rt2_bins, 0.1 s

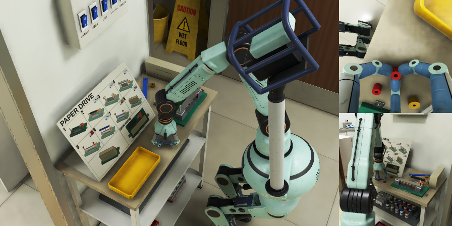R 368 158 2, 0 0 -100, 98 -18 0, 14, tips 0 -15 131, 13 7 132, -13 7 131. Base. Camera -7 1120 1272, 24 -65 -72, -94 -34 0

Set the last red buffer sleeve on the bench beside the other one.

0 128 128 128 128 128 128 226 128 126 129 130 129 128 126 130 128 128 128 128
